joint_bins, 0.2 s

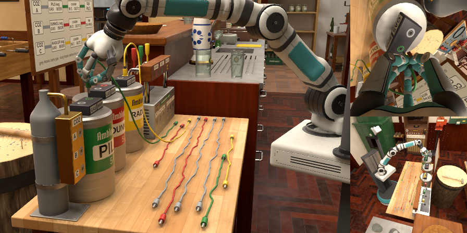R joints -54 38 49 -22 68 57, 576 563 340, 53 13 -84, 85 -3 53, 11, tips 0 -14 143, 12 -4 143, 9 10 143, -10 10 143, -12 -4 143. Torso joints 513. Base. Camera -281 1355 547, 56 -79 -27, -82 -58 0

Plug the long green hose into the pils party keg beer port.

128 128 128 128 128 126 0 128 128 128 128 128 128 128 128 128 128 128 128 128 128 128 128 128 128 128
